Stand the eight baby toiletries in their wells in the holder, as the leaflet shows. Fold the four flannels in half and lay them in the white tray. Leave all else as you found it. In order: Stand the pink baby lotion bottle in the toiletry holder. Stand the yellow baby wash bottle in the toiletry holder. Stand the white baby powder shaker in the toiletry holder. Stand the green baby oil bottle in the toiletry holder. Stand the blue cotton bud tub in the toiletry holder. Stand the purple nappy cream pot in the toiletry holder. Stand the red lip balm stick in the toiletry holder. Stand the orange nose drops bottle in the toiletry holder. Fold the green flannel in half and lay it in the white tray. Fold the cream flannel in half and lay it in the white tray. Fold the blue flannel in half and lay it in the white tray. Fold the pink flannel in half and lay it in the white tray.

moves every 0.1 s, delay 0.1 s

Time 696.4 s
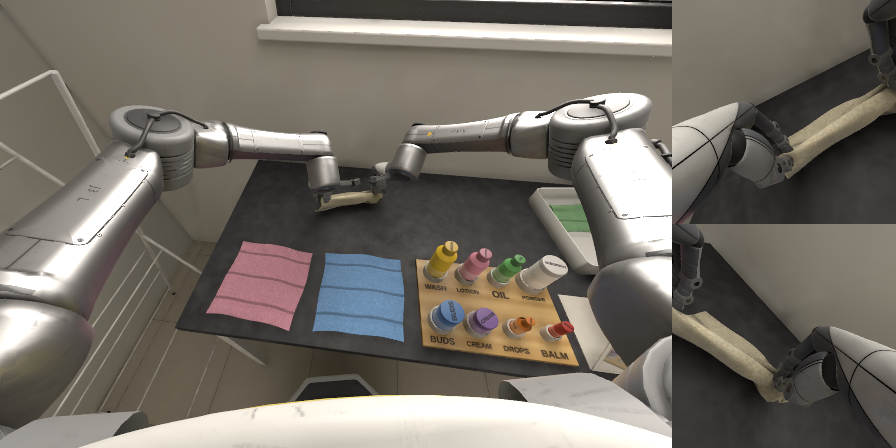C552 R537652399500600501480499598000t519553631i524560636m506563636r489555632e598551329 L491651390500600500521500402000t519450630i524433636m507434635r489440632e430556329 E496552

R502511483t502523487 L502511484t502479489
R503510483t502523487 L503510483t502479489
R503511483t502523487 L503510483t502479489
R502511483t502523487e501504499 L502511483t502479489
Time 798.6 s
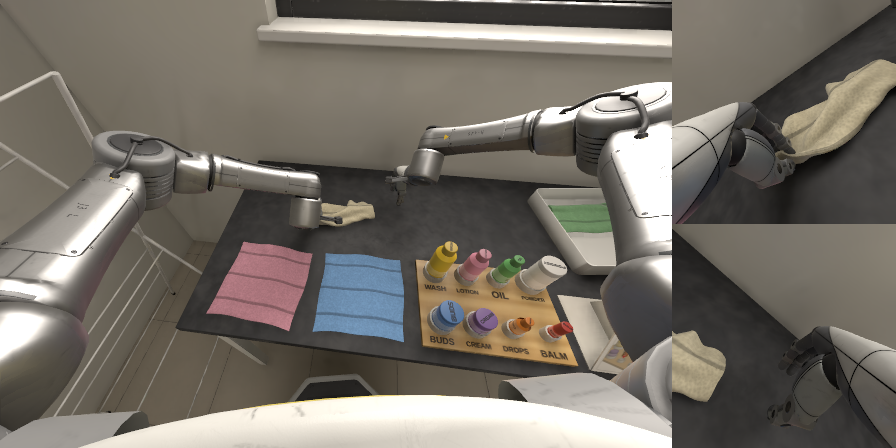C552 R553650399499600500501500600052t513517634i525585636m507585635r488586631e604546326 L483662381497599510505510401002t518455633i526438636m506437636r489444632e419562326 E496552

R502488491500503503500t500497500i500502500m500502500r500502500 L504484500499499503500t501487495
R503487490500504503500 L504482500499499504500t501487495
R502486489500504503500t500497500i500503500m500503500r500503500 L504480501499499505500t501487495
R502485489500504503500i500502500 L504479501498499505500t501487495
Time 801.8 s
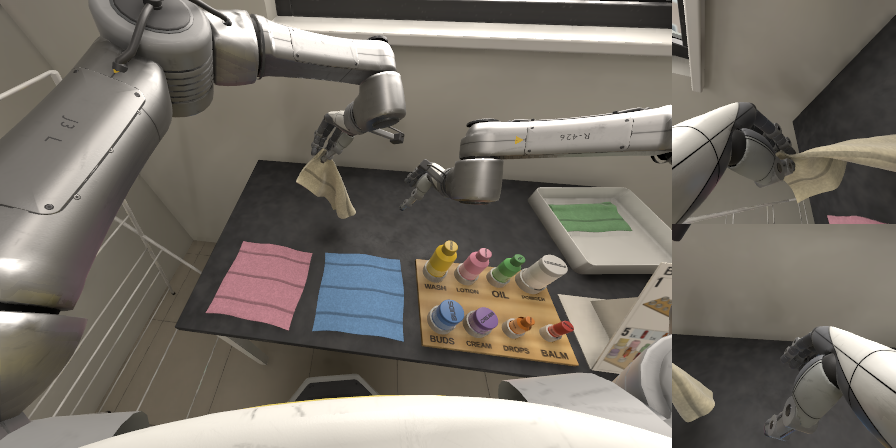C552 R548616367455587520541500591082t511502634i525601636m506600635r489601631e631534303 L492596383446583488521499402002t518455633i526438636m506437636r489444632e450521328 E496552

R496496493501502503500 L498488498t501487495
R498497495 L498492498500499501500t501487495
R498497497501500501500 L498495499t501487495
L499497499t501487495
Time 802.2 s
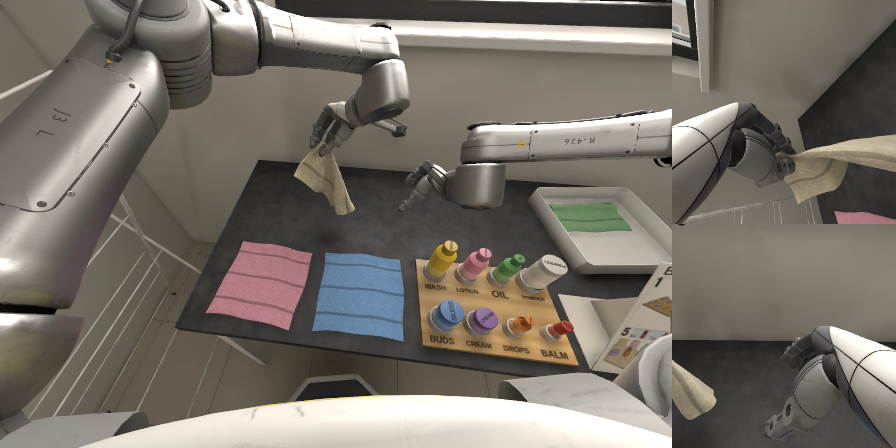C552 R547615365452585522543500590083t511501634i525601636m506601635r489601631e632534302 L491592383444582487522500403002t518455633i526438636m506437636r489444632e451520328 E496552

R499499498500500500500 Lt501487495
Lt501487495
R499499499 Lt501487495
Lt501487495
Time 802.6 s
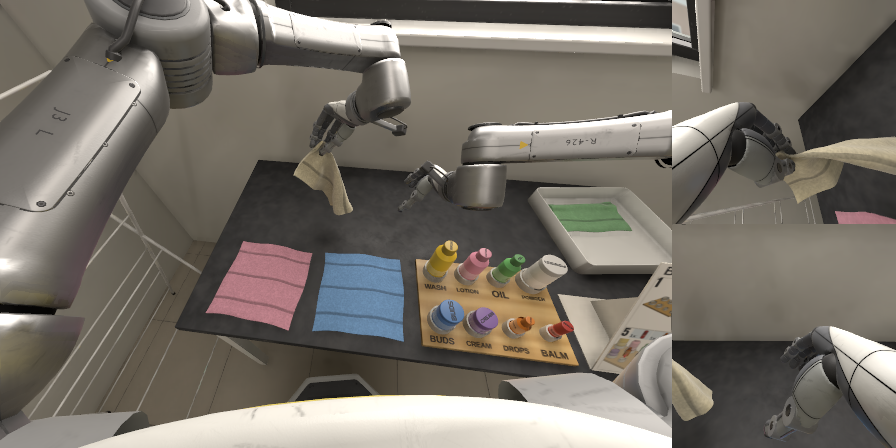C552 R547615365452585522543500590083t511501634i525601636m506601635r489601631e632534302 L491592383444582487522500403002t518455633i526438636m506437636r489444632e451519328 E496552

Lt501487495
R499499499 L498499498t501487495
R499499500 Lt501487495
Lt501487495
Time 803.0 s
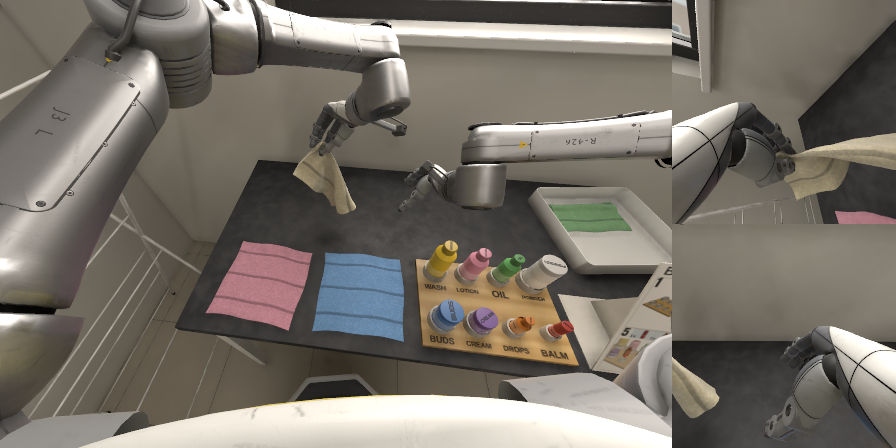C552 R547615366452585522543500590083t511501634i525601636m506601635r489601631e632534302 L491592383444582487522500402002t518455633i526438636m506437636r489444632e451519328 E496552

Lt501487495
Lt501487495
Lt501487495
Lt501487495
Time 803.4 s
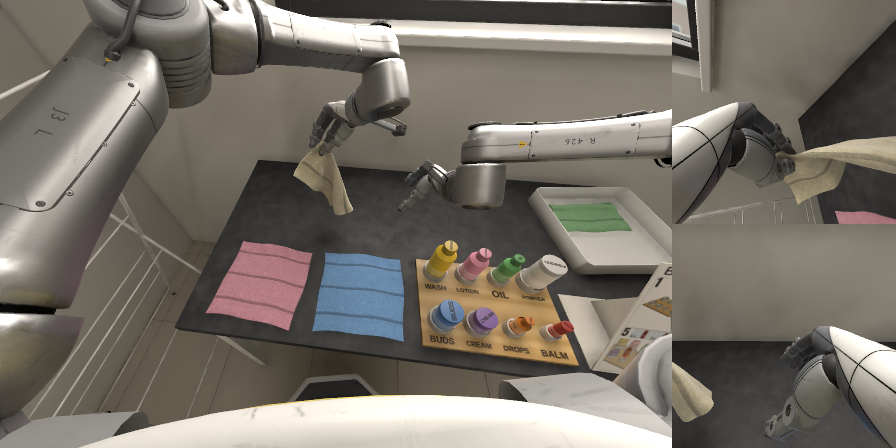C552 R547615366452585522543500590083t511501634i525601636m506601635r489601631e632534302 L491592383444582487522500402002t518455633i526438636m506437636r489444632e451519328 E496552

Lt501487495
Lt501487495
Lt501487495
Lt501487495
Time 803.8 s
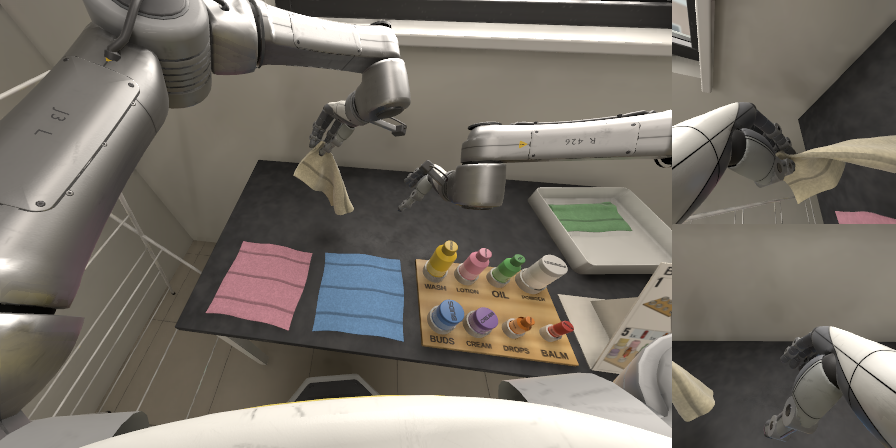C552 R547615366452585522543500590083t511501634i525601636m506601635r489601631e632534302 L491592383444582487522500402002t518455633i526438636m506437636r489444632e451519328 E496552

Lt501487495
Lt501487495
Lt501487495
Lt501487495
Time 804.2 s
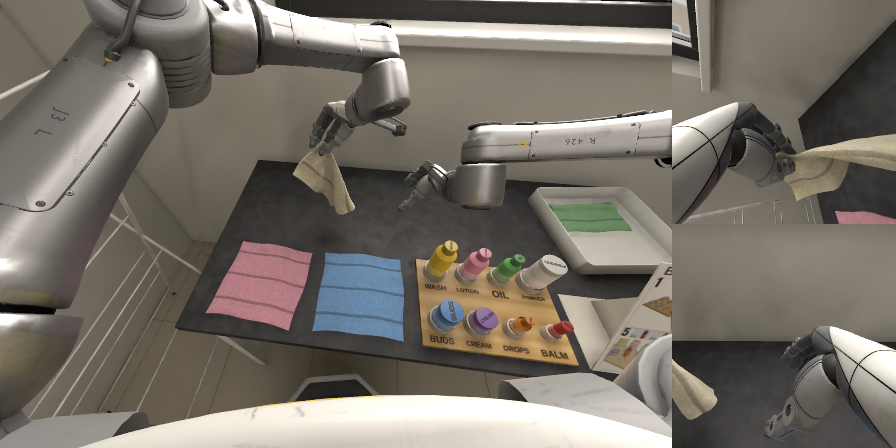C552 R547615366452585522543500590083t511501634i525601636m506601635r489601631e632534302 L491592383444582487522500402002t518455633i526438636m506437636r489444632e451519328 E496552

Lt501487495
Lt501487495
Lt501487495
Lt501487495
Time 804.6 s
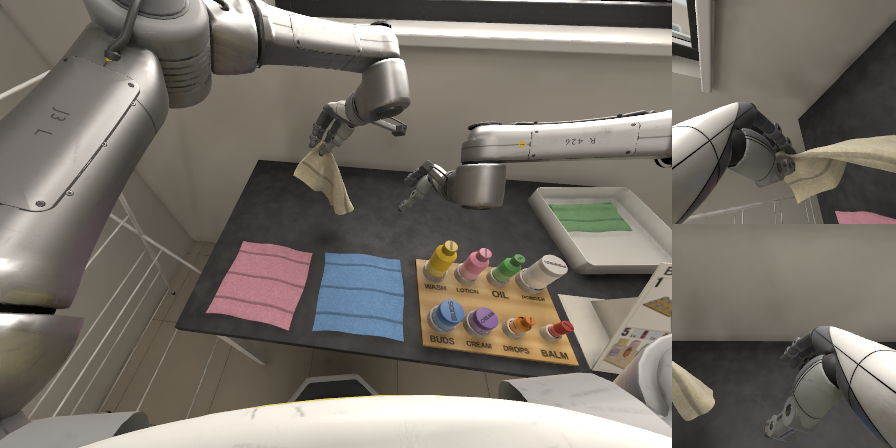C552 R547615366452585522543500590083t511501634i525601636m506601635r489601631e632534302 L491592383444582487522500402002t518455633i526438636m506437636r489444632e451519328 E496552

Lt501487495
Lt501487495
Lt501487495
R496500497501502501500 Lt501487495
R493501495502504502500 Lt501487495
R490503494502506502500 Lt501487495
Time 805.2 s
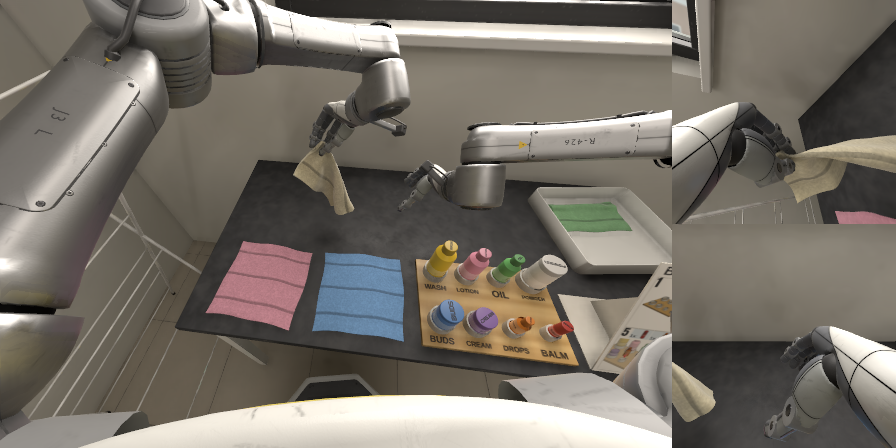C552 R546615365452584524544500590083t511501634i525601636m506601635r489601631e631536303 L491592383444582487522500402002t518455633i526438636m506437636r489444632e451519328 E496552

R486505492503509503500 Lt501487495
R482506490504511505500 Lt501487495
R479507489505512505500 Lt501487495
R478507489506513506500e477528523 Lt501487495
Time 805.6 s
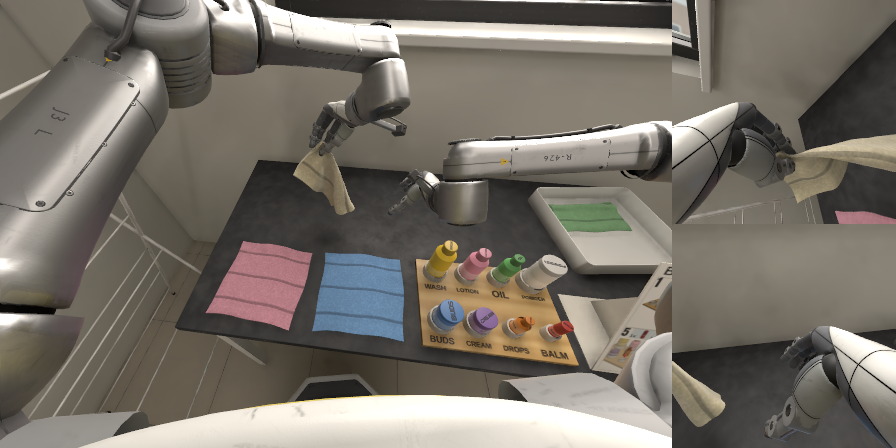C552 R540617363451580535556499583083t511501634i525601636m506601635r489601631e626545309 L491592383444582487522500402002t518455633i526438636m506437636r489444632e451519328 E496552

R478508489505514506500e475530523 Lt501487495
R478508488505514506500 Lt501487495
R478507488505514506500e466530522 Lt501487495
R477508490505513505500e454511530 Lt501487495
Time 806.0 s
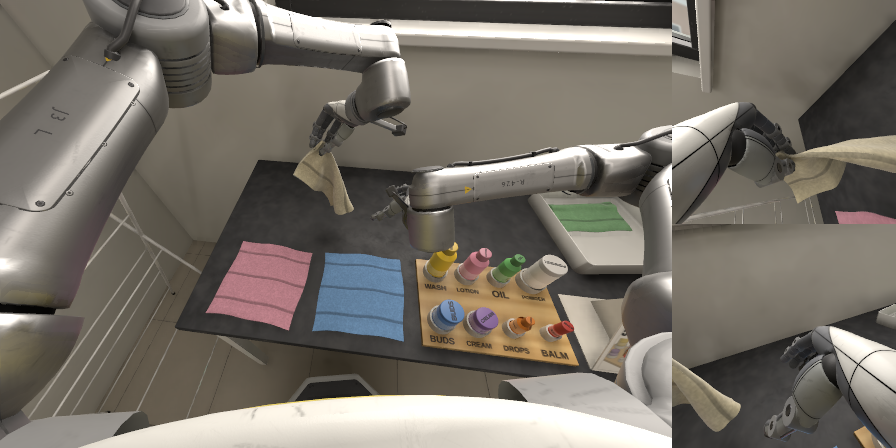C552 R531620359452572550572499569083t511501634i525601636m506601635r489601631e614558319 L491592383444582487522500402002t518455633i526438636m506437636r489444632e451519328 E496552

R476508493506512504500e447500533 Lt501487495
R474509497506511504500e447503528 Lt501487495
R474510501505511503500e450508522 Lt501487495
R474510504505510503500e453512516 Lt501487495
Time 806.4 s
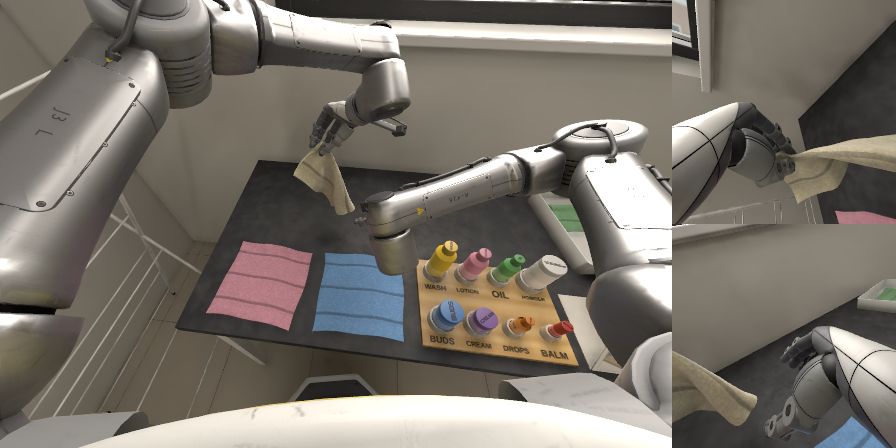C552 R521624357457564564583500555083t511501634i525601636m506601635r489601631e592560331 L491592383444582487522500403002t518455633i526438636m506437636r489444632e452519328 E496552

R474510504505510503500e456514512 Lt501487495
R476510506504508502500e459509509 L499499498t501487495
R479509509504506501500t500501500m500499500r500499500e464504507 Lt501487495
R484508515503504501500i500499500e474496506 Lt501487495
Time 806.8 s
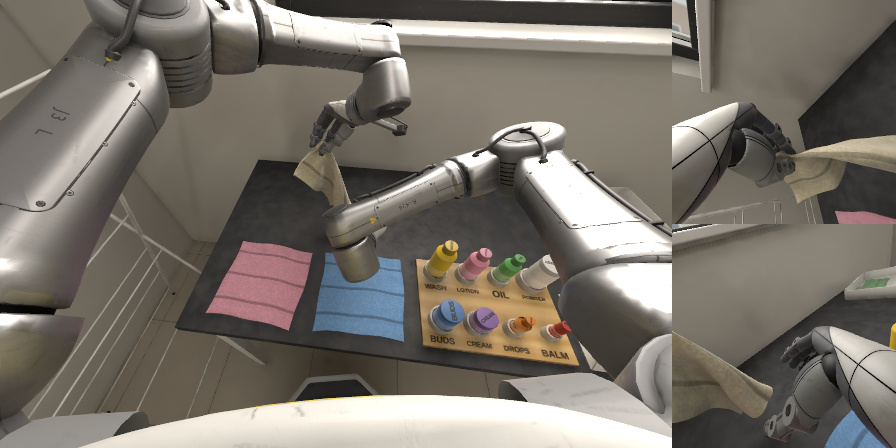C552 R510629362465557575590500543083t511501634i525601636m506601635r489601631e574564335 L491592383444582487522500402002t518455633i526438636m506437636r489444632e452519328 E496552

R489507520i500500499e481490505 Lt501487495
R492506523t500503500i500499500m500499500e486485505 Lt501487495
R493506524t500508500i500497500m500497500r500499500e486486504 Lt501487495
R494504521t500501500i500499500m500499500e484487503 Lt501487495
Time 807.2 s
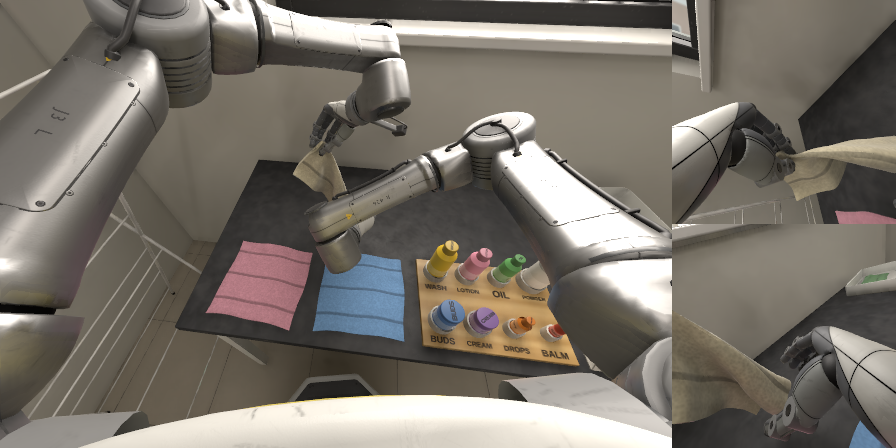C552 R507632370465555576591500542080t511504634i525600635m506600635r489600631e567559337 L491592383444582487522500402002t518455633i526438636m506437636r489444632e452519328 E496552

R495503517e485486503 Lt501487495
R496502512e488490502 Lt501487495
R497501507t500498500e490494501 Lt501487495
R499500503e496495501 Lt501487495
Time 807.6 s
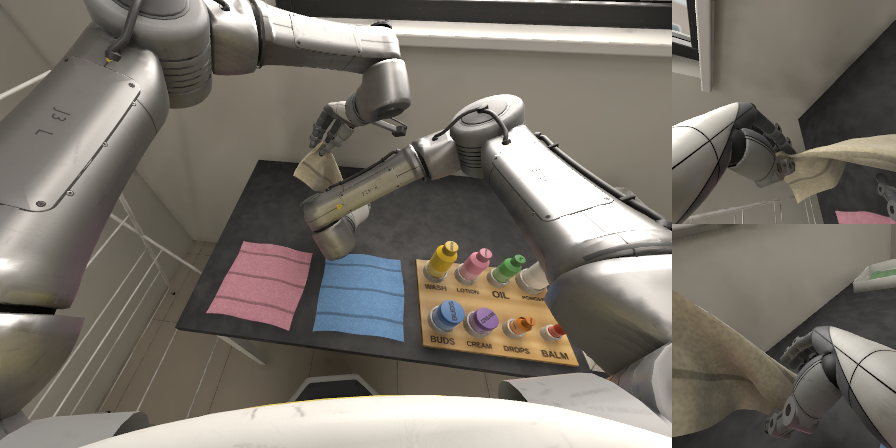C552 R505634378465556576591500542079t511504634i525599635m506599635r489600631e561554338 L491592383444582487522500402002t518455633i526438636m506437636r489444632e452519328 E496552

Lt501487495
Lt501487495
Lt501487495
Lt501487495
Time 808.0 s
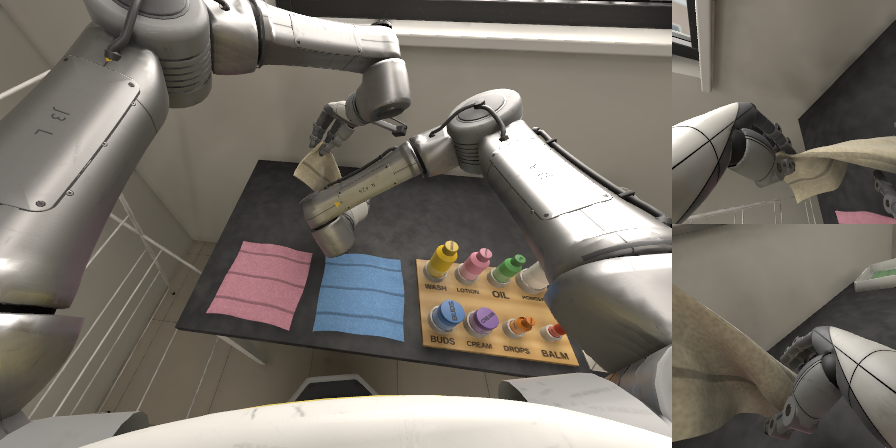C552 R505634378465556575591500542079t511503634i525599635m506599635r489600631e561553338 L491592383444582487522500402002t518455633i526438636m506437636r489444632e452519328 E496552

Lt501487495
Lt501487495
R500499498 Lt501487495
Lt501487495
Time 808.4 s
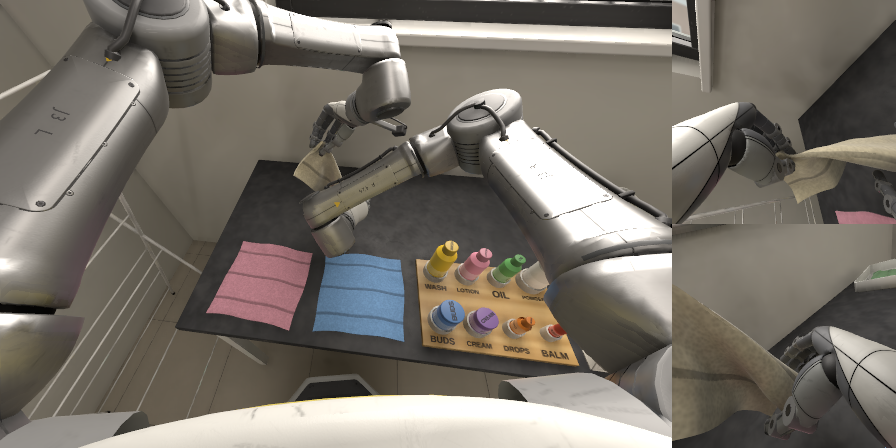C552 R505634378465556575591500542079t511503634i525599635m506599635r489600631e561554338 L491592383444582487522500402002t518455633i526438636m506437636r489444632e452519328 E496552

Lt501487495
R500499499 Lt501487495
Lt501487495
Rt500502500i500497500m500497500r500497500 Lt501487495
R500499498t500503500m500499500e495498500 Lt501487495
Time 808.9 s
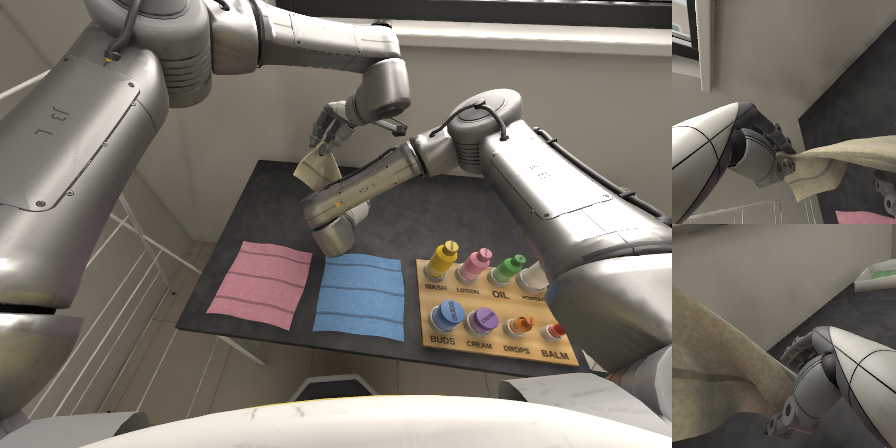C552 R505634378465556575591500542079t511503634i525599635m506599635r489600631e561553338 L491592383444582487522500402002t518455633i526438636m506437636r489444632e452519328 E496552

R500499497t500500499i500498500r500499500e493493501 Lt501487495
R500499496t500502500i500496500m500497500r500497500e493493501 Lt501487495
R499499496t501505500i500494500m500495500r500494500e494494501 Lt501487495
R500499497m500495500e492496500 Lt501487495
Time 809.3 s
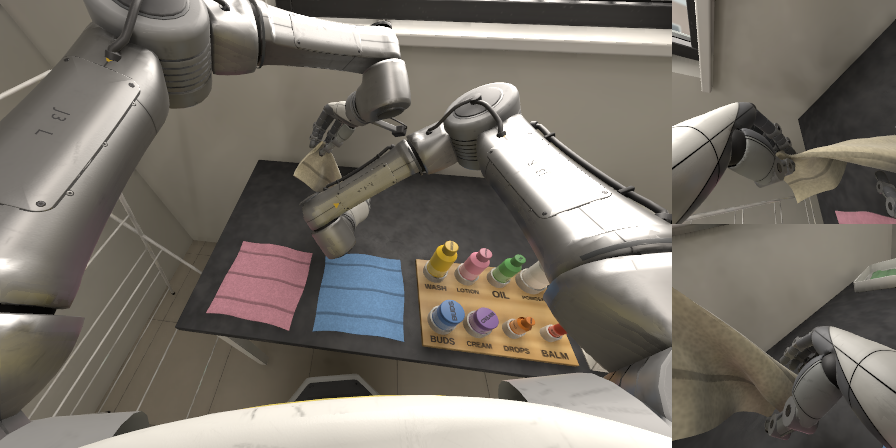C552 R505634377465556575591500542073t511505634i525594635m506596635r489596631e558550338 L491592383444582487522500402002t518455633i526438636m506437636r489444632e452519328 E496552

R500499497500501500500t501505500i500494500m500495500r500495500e493493501 Lt501487495
R500499497t501505500m500495500r500496500e492495500 Lt501487495
R500499497t500501500i500499500m501500500e495497500 Lt501487495
Rt500506500i500497500m500499500e497498500 Lt501487495
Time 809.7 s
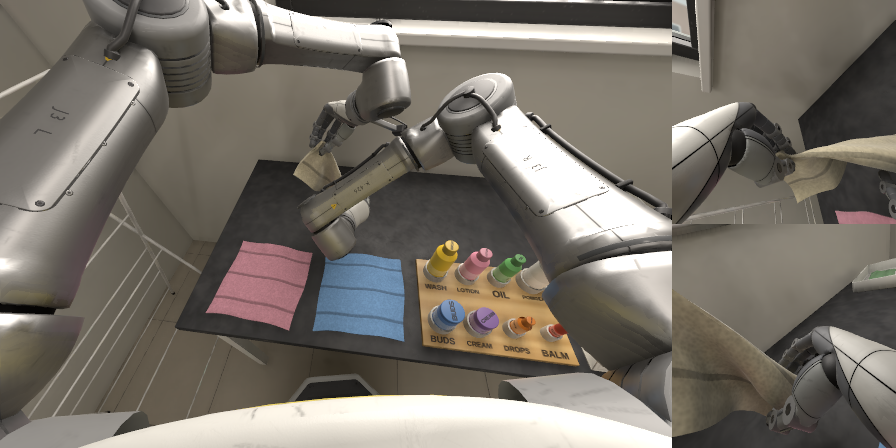C552 R505634376466556576591500541060t512512634i525588635m506589635r489589631e555548338 L491592383444582487522500402002t518455633i526438636m506437636r489444632e452519328 E496552

Rt500502500i500499500m500498500 Lt501487495
R499498499t500505500i500497500m500498500r500497500 Lt501487495
Rt500500501i500499500r500499500 Lt501487495
Rt500502500i500498500m500497500r500497500 Lt501487495
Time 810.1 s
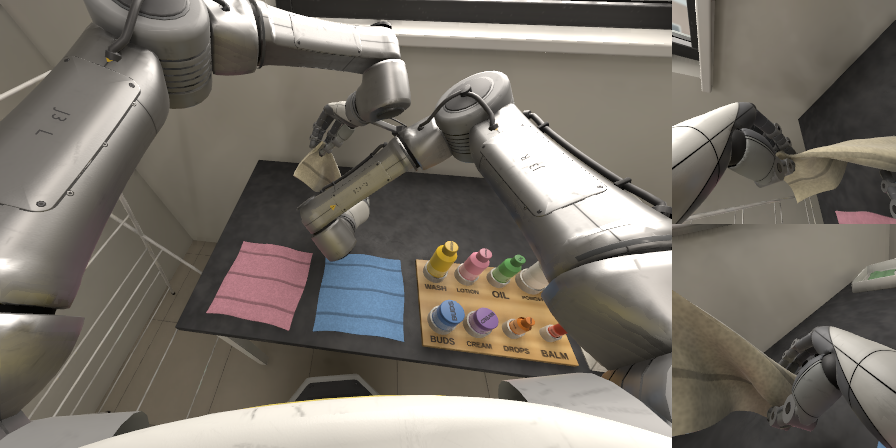C552 R505634376466556576591500541054t513516634i525586635m507588635r489587631e555548338 L491592383444582487522500402002t518455633i526438636m506437636r489444632e452519328 E496552

Rt500504500i500498500m500498500r500496500 Lt501487495
Rt501511499i499494500m500497500r500495500 Lt501487495
Rt501517497i499490499m500495499r500495500 Lt501487495
Rt501516497i499490499m500494499r500495500 Lt501487495
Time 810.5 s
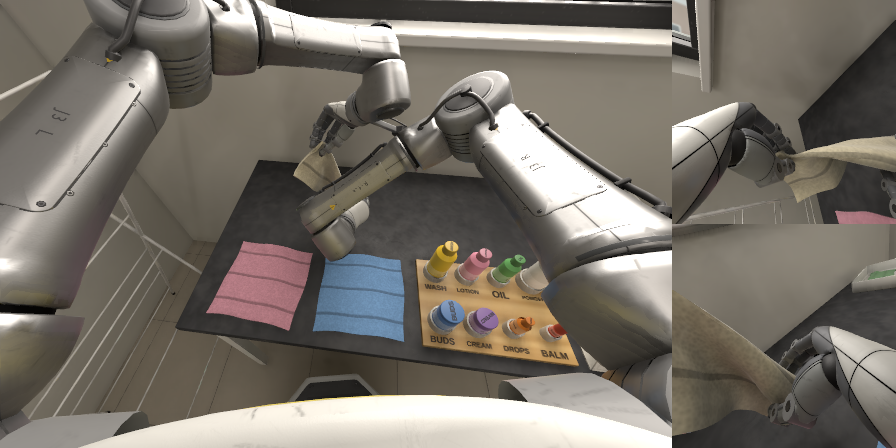C552 R505634376466556576591500541044t514523634i524581635m507585635r489582631e555548338 L491592383444582487522500402002t518455633i526438636m506437636r489444632e452519328 E496552

Rt500513497i500491499m500493499r500494500 Lt501487495
Rt499506499m500494500r500494500 Lt501487495
Rt499506499i500495499m500494500r500495500 Lt501487495
Rt499503500r500495500 Lt501487495
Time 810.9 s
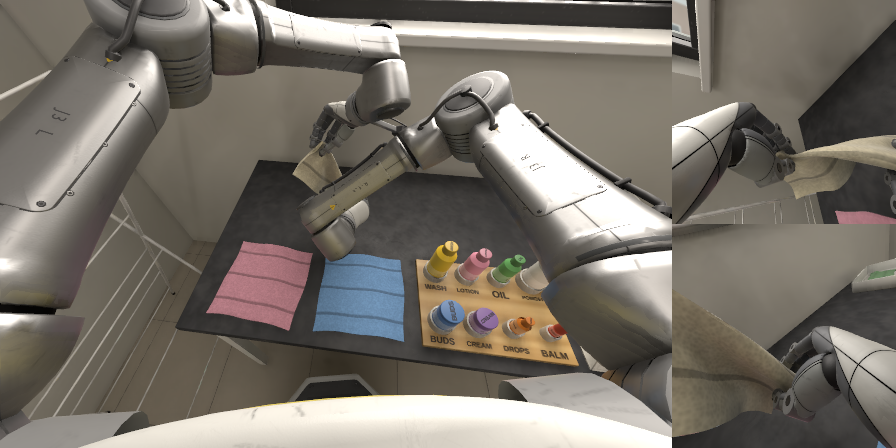C552 R505634376466556576591500541018t517538631i524570634m507576634r489574631e555548338 L491592383444582487522500402002t518455633i526438636m506437636r489444632e452519328 E496552

Rt499505499i500495499m500496499r500496500 Lt501487495
Rt499503500i500496500m500496500r500496500 Lt501487495
Rt499504499i500496500r500497500 Lt501487495
Rt499504499i500496500m500496500r500497500 Lt501487495
